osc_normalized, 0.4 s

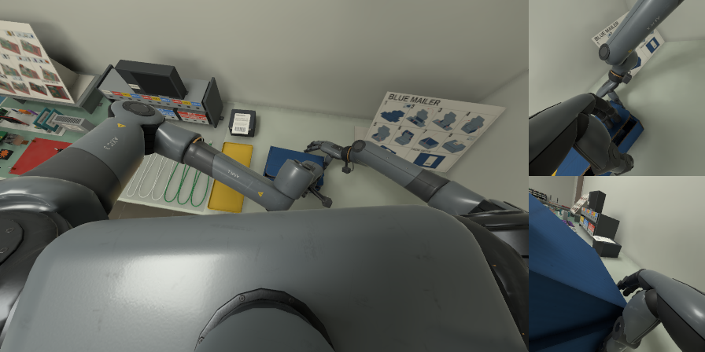R 457 -255 846, -2 36 -93, 83 53 18, 96, tips 17 -11 123, 29 104 124, 6 105 125, -18 104 121. L 286 -166 995, -17 -6 -98, -80 60 10, 57, tips 17 -10 124, 27 -84 125, 6 -83 125, -16 -84 121. Base. Head -3 69. Camera 106 -3 1569, 36 -2 -93, -5 -100 0

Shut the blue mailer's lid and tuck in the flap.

[0.000, 0.000, 0.000, 0.000, 0.000, 0.000, -1.00, 0.000, 0.000, 0.000, 0.000, 0.000, 0.000, 0.000, 0.000, 0.000, 0.000, 0.000, 0.000, -0.206, 0.039, -0.275, 0.000, 0.000, 0.000, -0.19, 0.000, 0.000, 0.000, 0.000, 0.000, 0.000, 0.000, -0.006, -0.006, 0.000, 0.000, 0.000, 0.000, 0.000, 0.000, 0.000, 0.000]
